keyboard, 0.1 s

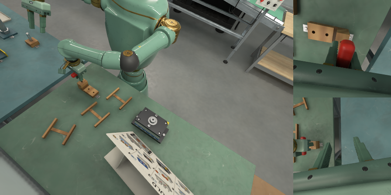R -462 488 671, -18 88 -43, -92 0 39, 51. L -289 698 559, 0 100 0, -82 0 57, 20. Base. Camera 798, 12 83 55, 99 -14 0

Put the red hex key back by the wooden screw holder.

L> f2 x19
